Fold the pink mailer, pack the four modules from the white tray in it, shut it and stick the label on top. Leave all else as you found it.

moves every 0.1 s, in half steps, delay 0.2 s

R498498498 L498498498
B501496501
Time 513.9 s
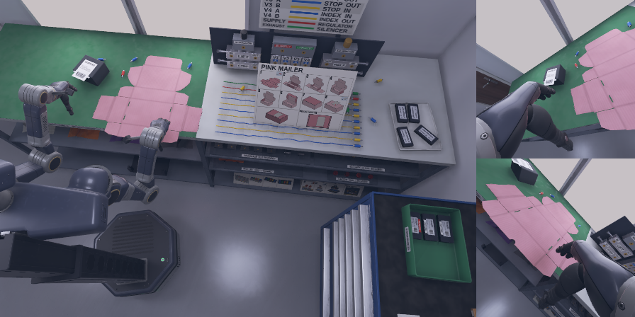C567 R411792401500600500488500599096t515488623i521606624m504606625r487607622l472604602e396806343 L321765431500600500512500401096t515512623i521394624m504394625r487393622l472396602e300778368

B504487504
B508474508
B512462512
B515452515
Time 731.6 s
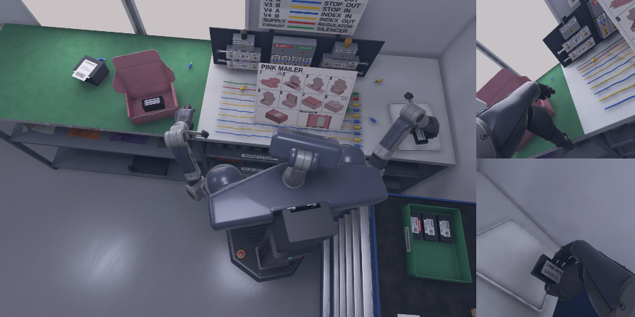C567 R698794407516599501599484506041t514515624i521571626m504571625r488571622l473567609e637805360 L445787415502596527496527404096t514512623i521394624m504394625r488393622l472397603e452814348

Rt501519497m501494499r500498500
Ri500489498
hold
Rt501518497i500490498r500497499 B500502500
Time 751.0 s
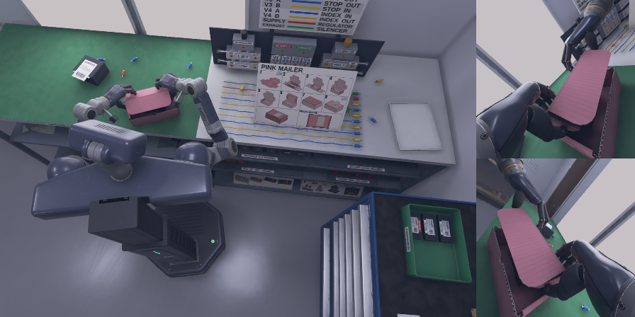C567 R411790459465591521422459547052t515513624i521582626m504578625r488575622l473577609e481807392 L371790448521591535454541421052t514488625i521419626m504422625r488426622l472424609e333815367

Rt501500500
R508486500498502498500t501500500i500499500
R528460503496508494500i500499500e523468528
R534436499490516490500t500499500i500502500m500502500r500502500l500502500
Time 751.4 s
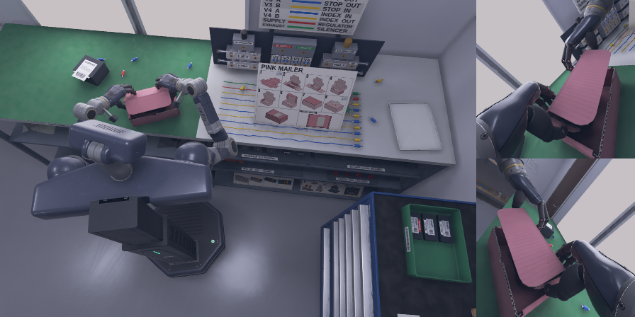C567 R412790459465591521421459547053t514512624i521582626m504579625r488575622l473577609e482806392 L371790448521591535454541421053t514489625i521419626m504421625r488426622l472424609e333815367

R520422486484524484500t500497500i500504500m500504500r500504500l500504500 Lt501500500
R487432474480532480500t500495500i500506500m500506500r500511500l500511500
R449462467478538478500i500503500m500505500r500510500l500510500
R419488464476540476500t501500500i500499500m500502500r500505500l500505500
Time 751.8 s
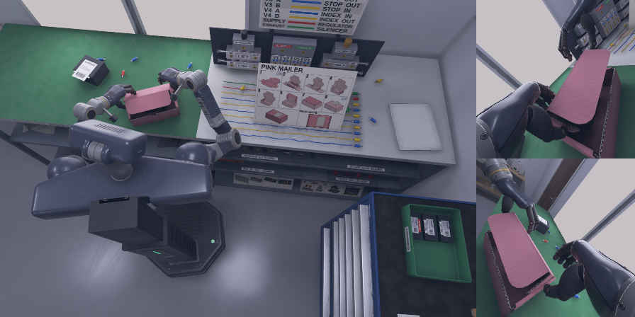C567 R417778458474595517425469558056t515511624i521583626m504581625r488577622l473578609e486796401 L371790448521591535454541421054t514489624i520419626m504421625r488426622l472424609e333815367

R407500464473540475500i500498500r500501500
R413506468476538476500t500503500i500501500r500498500l500498500e417424556
R429512471480530480500t500509500i500498500m500498500e441428539
R454520481484520486500t500503500i500499500m500500501e470442525
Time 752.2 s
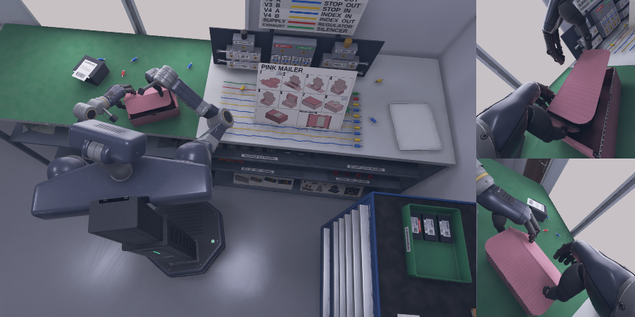C567 R403774451494600503442494581061t515509624i521584626m504585625r488585622l473587609e474780416 L371790448521591535454541421054t514489624i520419626m504421625r488426622l472424609e333815367

R480528492488510492500t500508500i500495500m500498500e494476508
R498528498t500496500i500499500m500499500e504502498 L498498502i500501500
R502516498496500500500e506506498 L484490508t500499500
L476492520494504502500t500501500i500498500m500498500r500498500l500498500
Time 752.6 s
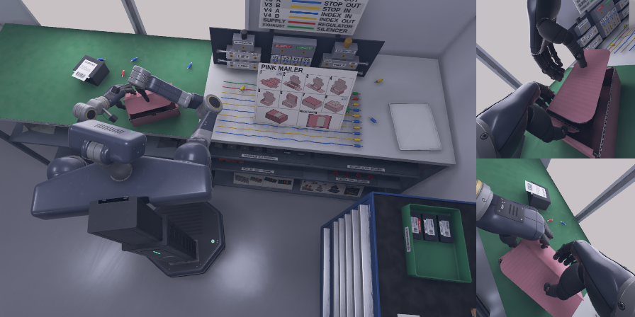C567 R393778447505599491456511589054t515514624i521583626m504584625r488584622l473586609e466768422 L371790448521591535454541421054t514490624i520418626m504421625r488426622l472424609e333815367

Rt500497500i500501500 L479508538482512502500t500503500i500496500m500497500r500497500l500497500
Rt500499500 L485522550472516503500m500495500r500493500l500494500
L487528552470518503500t500510500i500489500m500487500r500484500l501486499
L489536546474518503500t500506500i500494500m500491500r500486500l500487499
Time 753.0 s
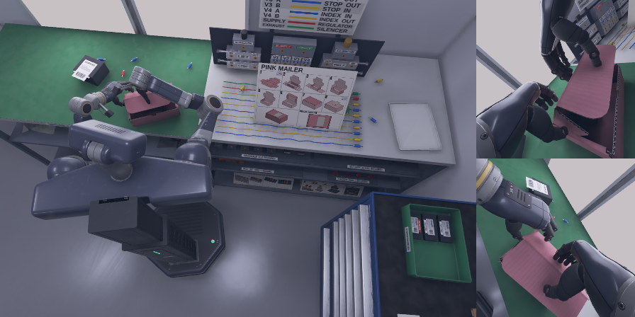C567 R393780447505599489456512589057t515511624i521583626m504583625r488584622l473586609e466769422 L367790453521594528450535421057t515490624i521417626m504420625r488424622l472422609e330811373

Ri501501500 L491550536482512500500t500512500i500487500m500486500r500483500l500484496
R502502498506500504500 L496558520490506500500t500515498i500488499m500484500r500484500l500485494
R502510500518500508500 L502560500i500489499r500488500
R500516504522500510500 L504548488i500493499r500492499e503520474
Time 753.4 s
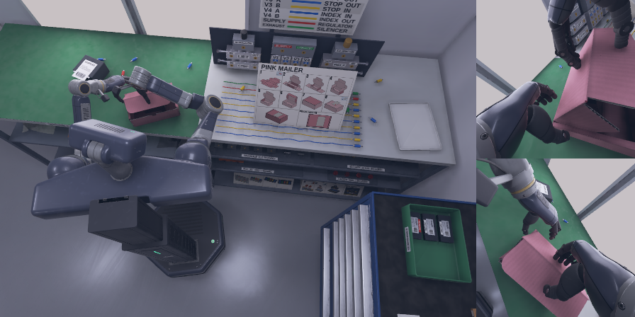C567 R393780447505599489456512589058t515510624i521583626m504583625r488584622l473586609e466769422 L364799463522597507440519422076t515499625i521407626m504408625r488408622l472407608e327803382

R498516506514500508500i500499500 L504524490r500496499l500498499
R496518512 L502506496500500500500r500497500
R496518516498500500500t500501500 Li501500500
R498520512500500500500 Li502500500
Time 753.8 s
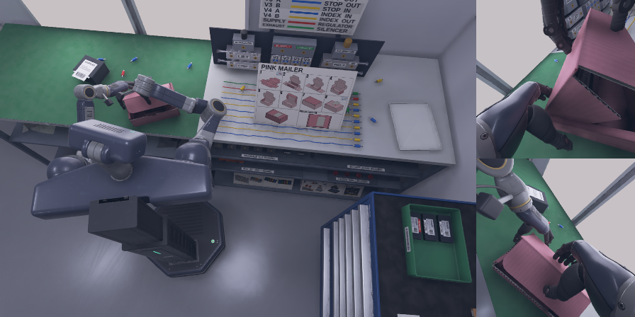C567 R392783448500600501456499590059t515510624i522584626m504583625r488584622l473586609e470774420 L365808462522597505439518423096t515512623i520394624m504394625r488395621l472396602e328807378

R502522498512500506500
R506526488522500512500
R508528482528500513500t500504501 Li502501500
R510530480530500513500i499500500
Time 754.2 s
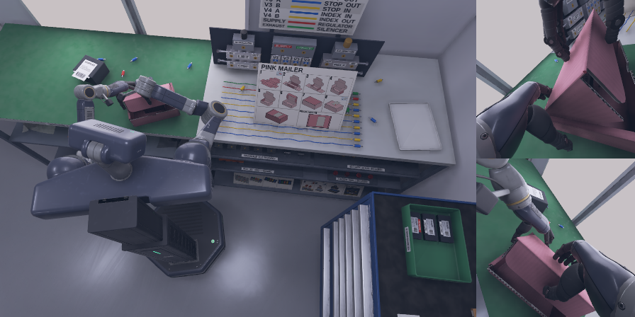C567 R392787450498600504456496590060t515508624i521583626m504583625r488584622l473586609e472777418 L365808463522597505439518422096t515512623i521394624m504394625r488393622l472395602e328807378

R510532480530500515500e543554453
R506524484524500514500t499502500r500498500l499498500
R504512492t500507499i500495500m500498500r500494500l499494500
hold
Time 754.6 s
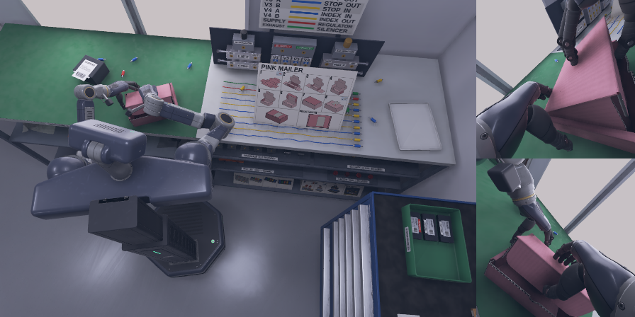C567 R393793447488596525457472586059t515509625i521584626m504583625r488584622l473586609e480788410 L365808463522597505440518422096t515512623i521394624m504394625r488393622l472395602e328807378

R500502498
R500502498
R500502498500500500500
Li502499499
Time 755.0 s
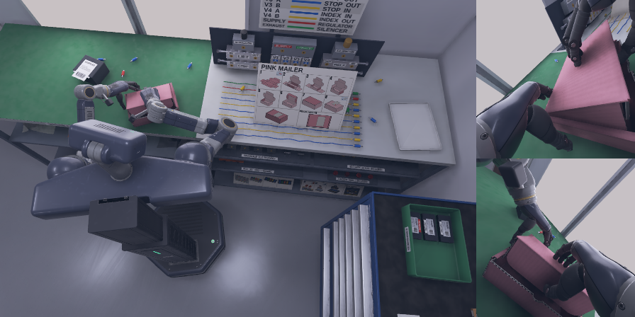C567 R393794447485594530458466584057t515511624i521583626m504583625r488578622l472580609e482791407 L365808463522597505440518422096t515512623i521395625m504394625r488393622l472395602e328807378

hold
Rt500505500 Li502498499
R500500498494500496500t500502500i500498500m500499500 Li501498499
R502498498486500492500t501500500i500501500m500500501
R504498492480498490500t500499500i500502500m500502500r500502500l500502500 L494486494502498502500
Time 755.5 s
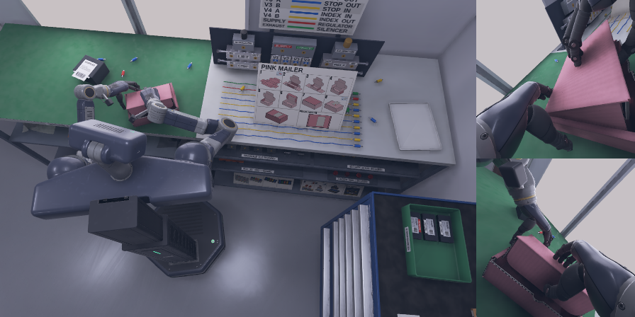C567 R393794447485594531459466584057t515511624i521583626m504583625r488578622l472580609e482791407 L365808463522597505440518422096t515512623i521395625m504394625r488393622l472395602e328807378

R508500484478498488500t500498500i500503500m500502500r500503500l500503500 L480460492504492502500
R510500480478500488500t499500500i500501500r500502500l500502500 L462442481510484502500i501497498
R512500476478500488500t499499500i500499500m500499500r500502500l500502500 L449444461514476504500i500496498
R510506476486500492500t500490500i500509500m500508500r500515500l500511498 L441454447516472504500i499497499
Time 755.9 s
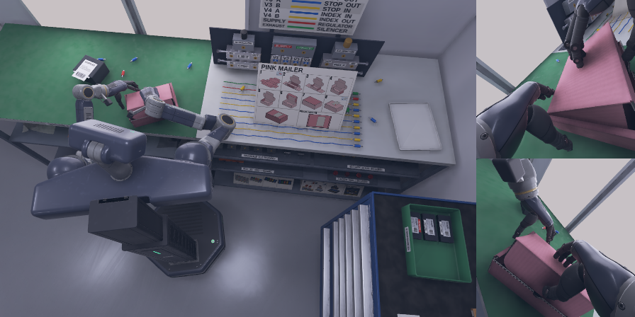C567 R394794445490598519456479587065t516508624i521587625m504588625r488580622l472582609e479788411 L363805462521597507442518421096t515512623i522397625m504394625r488393622l472395602e327806379

R508518482t500482500i500518499m500518500r500520500l500518495 L439456443518470504500
R506528486502500500500t500482499i500519498m500520499r500522500l500517494 L443460441518468504500
R504530492504500502500i500513496m500519498 L449462439518468502500
R502528494504500502500i500508496m500511498r500507499l500505498 L463464435522466500500
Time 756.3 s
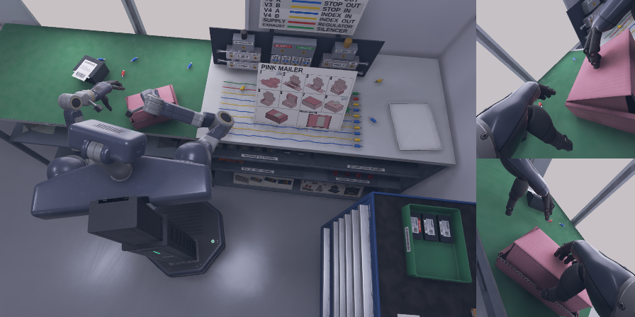C567 R396795441495599510456489589083t515499625i521597626m504596625r488593622l472592608e478786412 L350794453516596523458528414096t515512623i521396625m504394625r488393622l472395602e325811370

R502526494502500502500i500504498r500503499l500502499e514514486 L483468426526462499500
R502522496502500502500i500499500m500501501 L496470422530458497500
R502518496i500494502m500498501l500501499 L504470420532458495500
R502514498500500500500i500492503m500495502r500501500 L505476436524468496500
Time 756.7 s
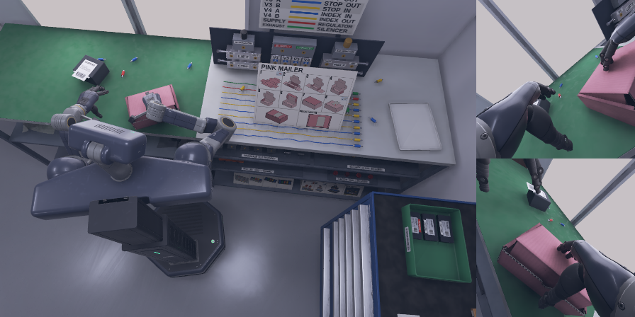C567 R396800439493599514456484588096t515488623i521612621m504616623r488606621l472603603e481791408 L342786439508590542481543412096t515512623i521395624m504394625r488393622l472395602e331818358

R500512498500500500500i500491504m500494502l500501500 L501488468510484498500
Ri500489504m500492502r500501501l500499501 L500498494502496500500
Ri500488504m500491502r500500501
Ri500488503m500491501r500499500l500501500
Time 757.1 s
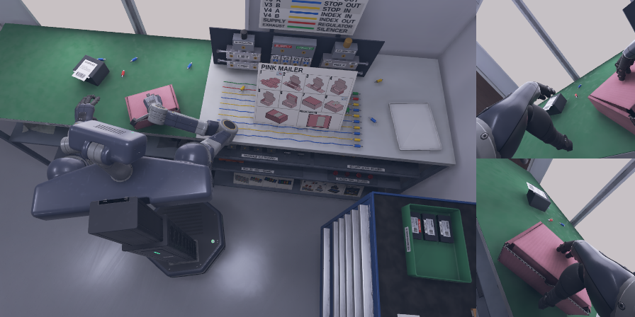C567 R396802439492598517456481588096t515488623i521608623m504615624r488608621l472604602e482793406 L342781427499582558503558418096t515512623i521395624m504394625r488393622l472395602e345823343

R502504496i500490502m500492501 L502498496
Ri500491502m500493501
Ri500492502
Ri499492502
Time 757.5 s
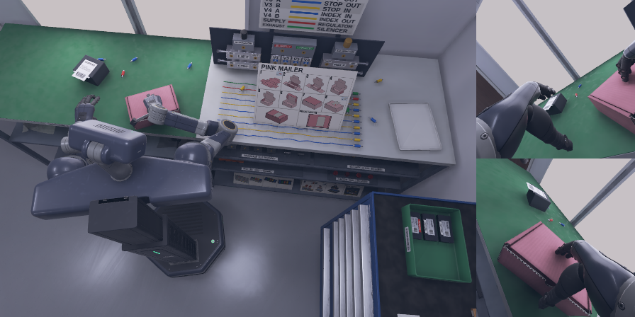C567 R396802440492598517456481588096t515488623i521600626m504607625r488607621l472604603e482793406 L342781427499582557502557418096t515512623i521395624m504394625r488393622l472395602e345823343

R502504496i499494501
hold
R502502496i500496501m500498500 Lt500495502i500502501m500502501r500502500l500501501
R508478498 L480498518504506500500t500492502m500501500r500505500l500504502
R516442500t500504501m500497500r500497500l500498501 L453494545508514500500t500494501i500501500r500504500l500502501
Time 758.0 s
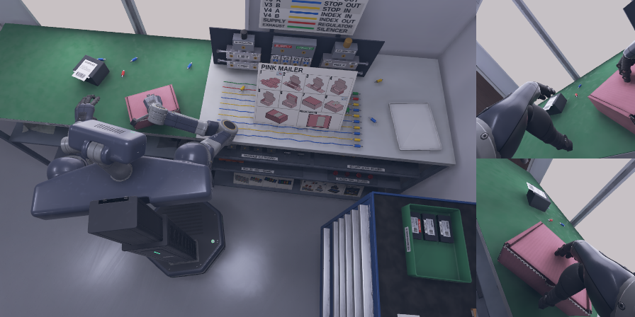C567 R396802440491598517456481588096t515488623i520597626m504605626r488607621l472603603e482793406 L342781427499582557502557418096t515512623i521395624m504394625r488393622l472395602e345823343

R532428503502496502500t500506502i500503500m500499500r500493500l500496502 L433492559510516498500t500494500i500505500m500504499r500504500l500505503
R552440505506490504500t500513503i500502499m500498500r500491500l500495503 L427490561512518496500t500496500i500507500m500506500r500506500l500506503
R578456508508488504500t500507501i500502498m500496500r500496500l499497502e573500461 L429490561512518498500t500495500i500511500m500513500r500511500
R594468512508488506500t500505500i500497499m500489500r500493500l499495502e583512438 L431490561512516498500t500493500i500507500m500513500r500511500l500508503
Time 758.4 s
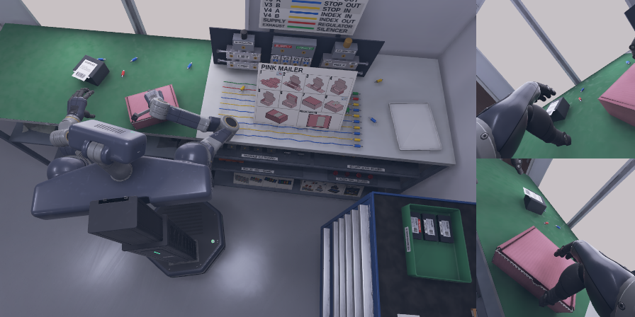C567 R401791440491598517454481587092t515492624i521596627m504602626r488602621l473599605e483789408 L331780438505579561495562421090t515504624i521400625m504397625r488398622l472400604e340822348

R600476514508486508500t500506499i500498498m500489500r500487500l500490503e580524420 L433492561512516498500t500490500i500506500m500512500r500511500l500507503
R600478514510486506500t500508499i500494499m500488500l500494502e568526415 L433492561512518498500t500493500i500507500m500506500r500505500l500509502
R600478514510486506500t500509499i500492499m500488500r500487500l500491501e554524415 L431492561514518498500t500494500i500511500m500505500r500505500l500509501
R600478514510486506500t500509500i500490500m500488500r500488500l499492499e540520419 L429492561512516498500t500494500i500507500m500506500r500506500
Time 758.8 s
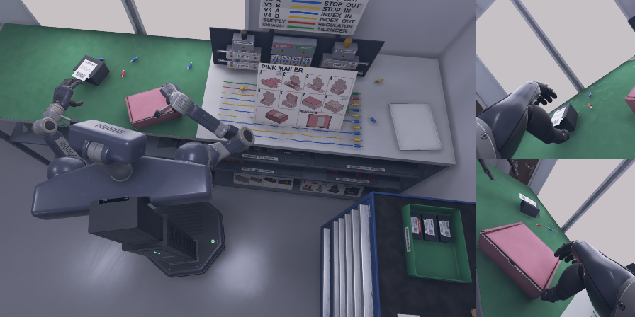C567 R421785443484596522447473580075t515502625i521592626m504591626r488590621l473588609e500791396 L317778452515573566486568428069t515495624i521410625m504412625r488412622l472409608e328818355

R600478514508486506500t500511500i501489500m500488500r500488500 L429492561512516498500t500489500i500511500m500512500r500511500l500505500
R598476514508486506500t500511500i501488500m500488500r500488500l499493499 L431492563512518498500t500489500i500507500m500512500r500511500l500507500
R570484509506490504500t500510500i500488500m500494500r500495500l500496500 L431494563512518498500t500489500i500512500m500512500r500512500l500511500
R530492501504496502500t500509500i500494500m500494500r500496500l500495500 L431494563512516498500t500492500i500505500m500505500r500505500l500505500
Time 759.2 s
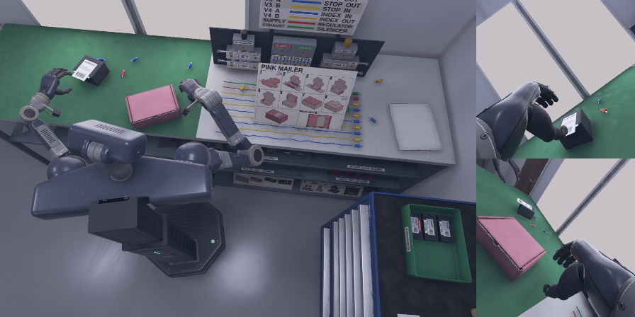C567 R443780447477594527440465572050t515514625i521580626m504577626r488576621l473578609e509796378 L302776466526567570478574437050t515486624i521421625m504421625r488421622l472418609e317809365

Rt500503500i500495500l500496500 L451496543508510498500t500497500i500505500m500504500r500504500l500505500
R498500498t500503500m500498500 L480498516t500497500i500502500
Rt500507498i500494499m500497499 Lt501495499i500504500
Rt500502500i500499500m500500499 Lt501500500i500501500
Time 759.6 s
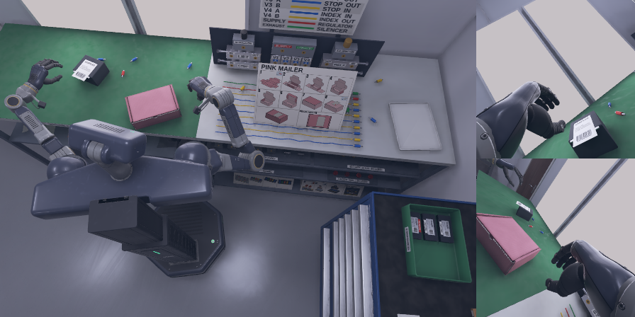C567 R449778448475592529439462569032t515523625i521571626m504569626r488570621l472573609e510797373 L290775478535561571473579445033t515478624i521429625m504430625r488429622l472427609e308796376

Lt500499500
Rm500501500
R498500500i500501500
R498500498
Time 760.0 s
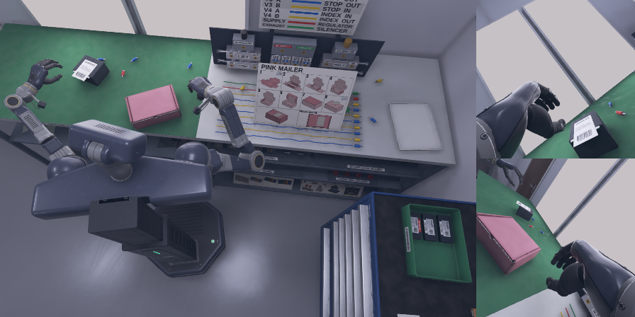C567 R449778448475593528439462569029t515525624i521568626m504569625r488570621l472572609e510797373 L290775478534562571473579445029t515476624i521431625m504431625r488430622l472428609e308795376

R498500498
hold
hold
L502542500508500496500
L504586504514500494500
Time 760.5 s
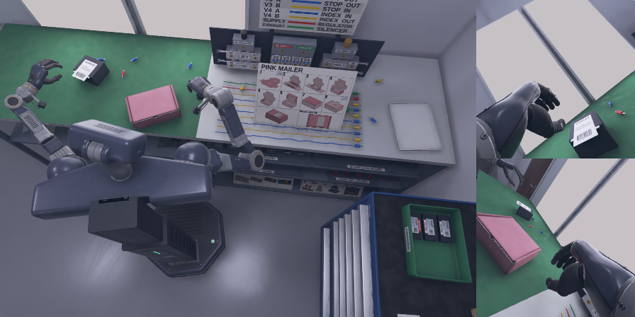C567 R448779448475593528439462569030t515525625i521569625m504569625r488570621l472572609e510797374 L290775478534562571473579445029t515475624i521431625m504431625r488430622l472428609e308796376

L506602508516500492500t500501500
L508594510516500492500
L512578520514500494500
L517556530510500496500
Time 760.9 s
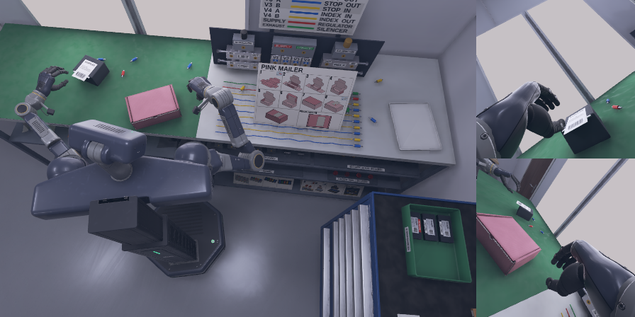C567 R448779448475593528439462569030t515525625i521569625m504569625r488570621l472572609e510797374 L291789479537554576476584451029t515475624i521431625m504431625r488430622l472428609e314801375

L519530534
L517512532502500500500
L517502530
L515500528
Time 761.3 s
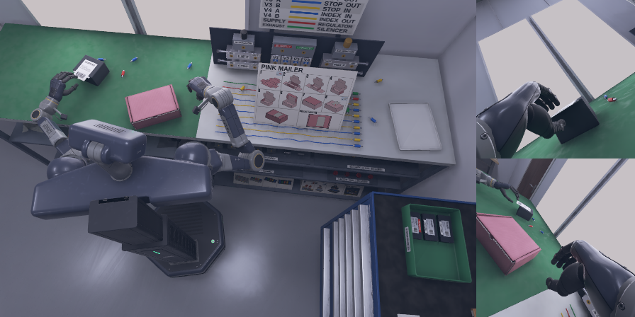C567 R448779448475593528439462569030t515525625i521569625m504569625r488570621l472572609e510797374 L294802485539547579480588458030t515476624i521431625m504431625r488430622l472428609e317800379

L510498516
L504498504
hold
L500498498t500496500i500504500m500504500r500505500l500505500
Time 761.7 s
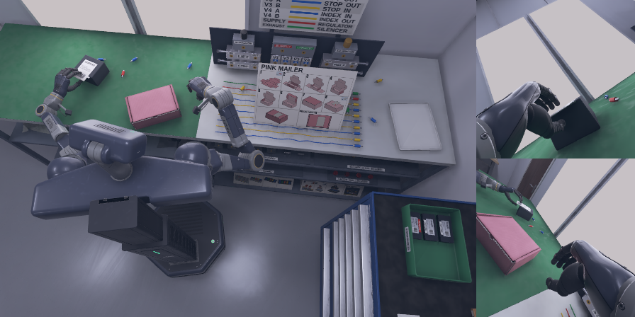C567 R448779448475593528439462569030t515525625i521569625m504569625r488570621l472572609e510797374 L297803491539547579479588458030t515476624i521431625m504431625r488430622l472428609e317797383

Lt500495500i500505500m500505500r500506500
Lr500506500l501505500
Lt500496500i500505500m500505500r500506500l501505500
Lt500496500i500505500m500505500r500506500l500505500
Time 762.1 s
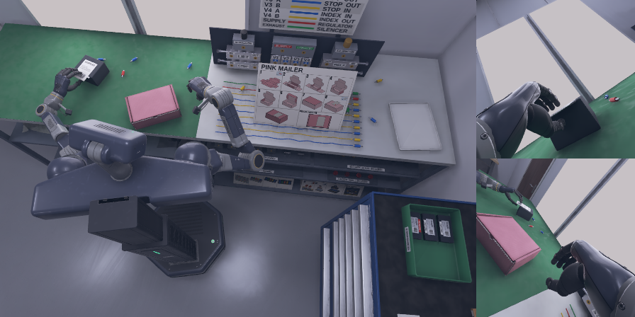C567 R448779448475593528439462569030t515525625i521569625m504569625r488570621l472572609e510797374 L297803491539547579479588458024t515473624i521434625m504434625r488433622l472432609e317797383

Lt500496500i500505500m500505500r500506500l500505500
Lt500496500i500505500m500505500r500506500l500505500
Lt500496500i500505500m500505500r500506500l500505500
Lt500496500i500505500m500505500r500506499l500505500
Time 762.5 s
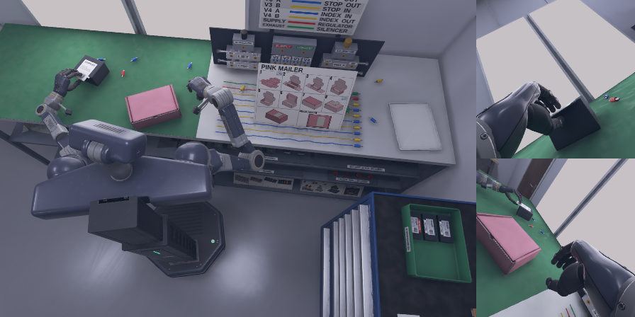C567 R448779448475593528439462569030t515525625i521569625m504569625r488570621l472572609e510797374 L297803491539547579479588458014t515469624i521439625m504440625r488440622l472437609e317797383

Lt500496500m500501500r500505499l500505500
Lt500496500i500500499m500499500r500501499l500505500
Lt500495500
Lt500495500i500499500
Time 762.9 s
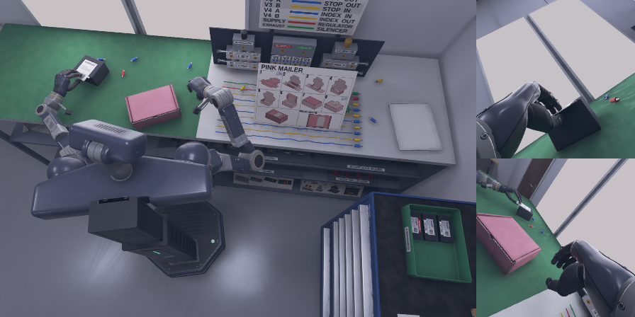C567 R448779448475593528439462569030t515525625i521569625m504569625r488570621l472572609e510797374 L297802491539547579479588458005t515464624i521444626m504444626r488446622l472443609e317797383

Lt500495500
Lt500497498i500502499m500502499l500499500
Lt500494497i500505498m500504498
Lr500502499
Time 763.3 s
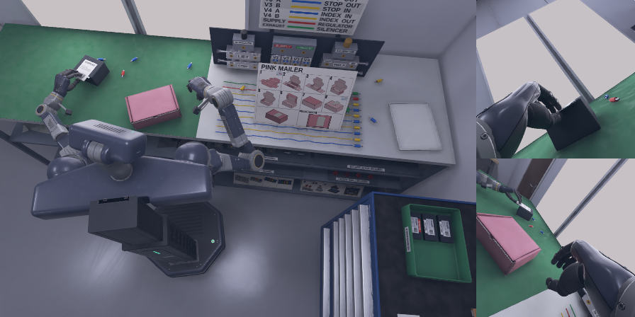C567 R448779448475593528439462569030t515525625i521569625m504569625r488570621l472572609e510797374 L297803491539547579479588458002t515460625i521442626m504442626r488445622l472447609e317797383

L500496496
L500480494e494504492
L498462492
L494446486t501495499m500502500
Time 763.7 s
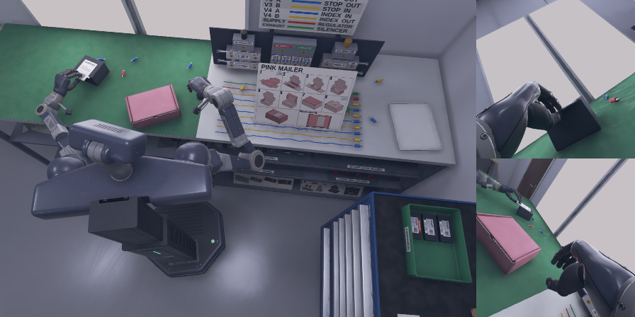C567 R448779448475593528439462569030t515525625i521569625m504569625r488570621l472572609e510797374 L297802491539547579479588458000t515458623i521444625m504443625r487445621l472446609e317797383

L492438482
L494434482498500500500
L494428482496500502500i500504499l500501500
L500428478m501502499
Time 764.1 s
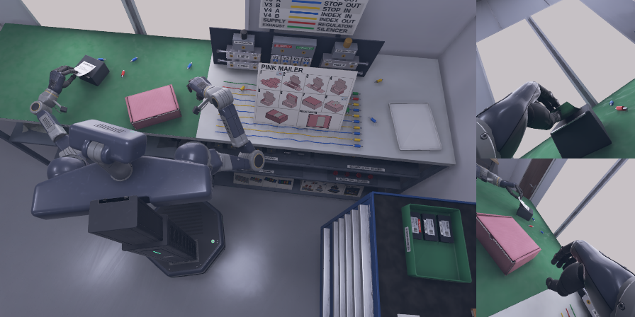C567 R448778448475593528439462569030t515525625i521569625m504569625r488570621l472572609e510797374 L296792489539547579479588458000t515457623i521445625m504444625r488447621l472446609e316798380

L509432474498498502500
L533452469498492500500t501495498m500503499
L559470465498486500500
L581488462500482500500e551562449
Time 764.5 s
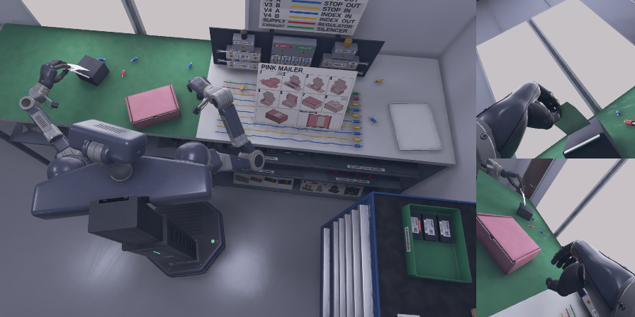C567 R448779448475593528439462569030t515525625i521569625m504569625r488570621l472572609e510797374 L296778485537550578478587455000t515457624i521445625m504444625r488447621l472447609e314799378

L593496462502480500500e559562443
L599498460502480500500
L599498460500480500500
L597498460500480500500
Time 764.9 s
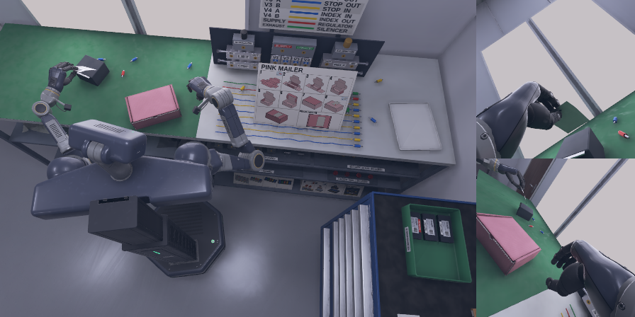C567 R448779448475593528439462569030t515525625i521569625m504569625r488570621l472572609e510797374 L311774477527550582484586452000t515457623i521445625m504445625r488447621l472447609e324811368

L597500462500480500500
L597500462500480500500
L595500462500480500500
L587500464500482500500
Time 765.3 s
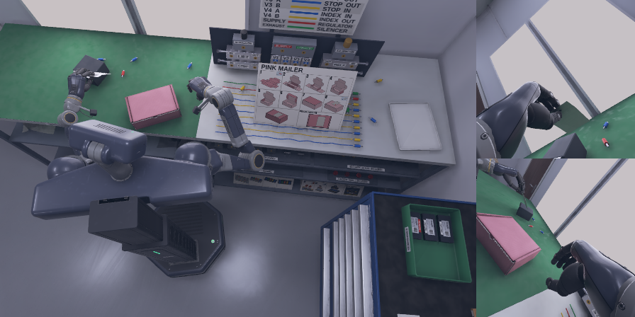C567 R449779448475593528439462569030t515525625i521569625m504569625r488570621l472572609e510797374 L332775469513551585492586450000t515457623i521445625m504445625r488447621l472447609e339820356

L581500466500482500500e545508463
L575500469500482500500e537506469
L573502471500484500500e524504476
L573502471500484502500
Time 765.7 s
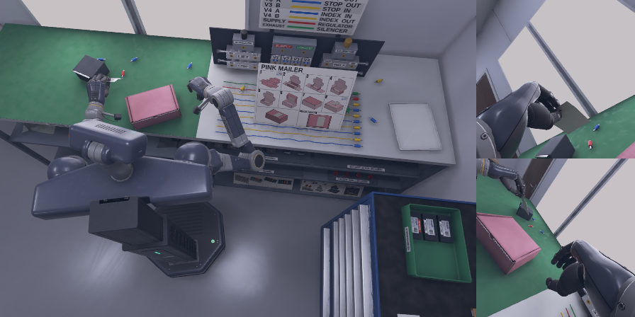C567 R449779448475593528439462569030t515525625i521569625m504569625r488570621l472572609e510797374 L351775462501550586500586450000t515457623i521445625m504445625r488447621l472447609e350823347

L577500468500482502500
L583500466500482500500t502495498m501501499
L587498464500480500500
L589498464502478500500
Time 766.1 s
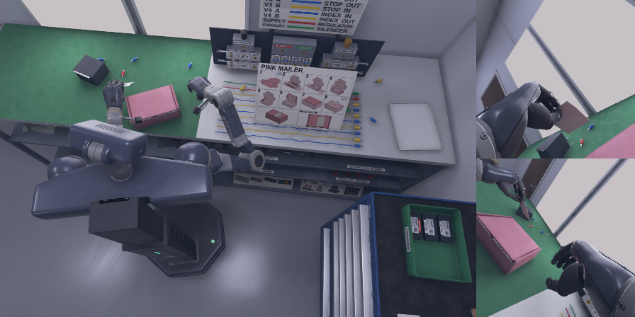C567 R449779448475593528439462569030t515525625i521569625m504569625r488570621l472572609e510797374 L368775455490551586505586450000t515457623i521445625m504445625r488447621l472447609e353824343

L593498464502478500500
L591500464500480500500
L562498475500486500500
L522498488
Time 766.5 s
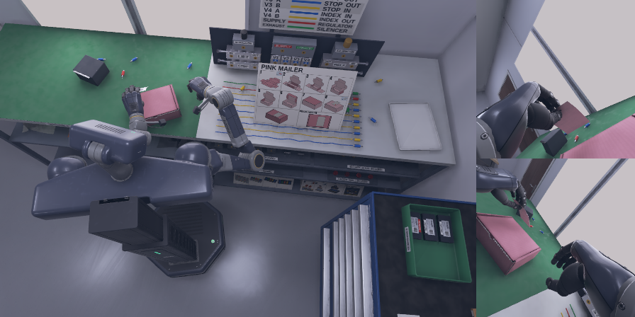C567 R449779448475593528439462569030t515525625i521569625m504569625r488570621l472572609e510797374 L387775448478550584513587452000t516457623i521445625m504445625r488447621l472447609e358823350

hold
hold
hold
hold
